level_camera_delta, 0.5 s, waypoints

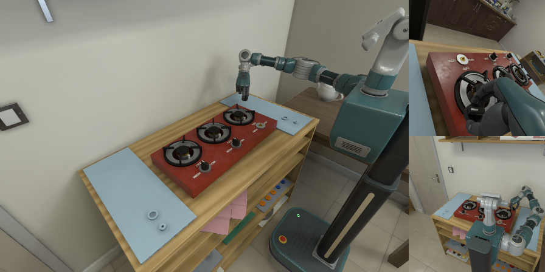R 215 560 1089, 0 100 0, -16 0 -99, 27, tips 15 25 124, 24 68 125, 6 67 125, -10 42 56, -22 42 51. Base. Camera 1558, -2 61 79, 100 4 0

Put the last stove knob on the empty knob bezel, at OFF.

R518492438500433500485t502514496i499493498m500493498r500500500l500500500 B500500500
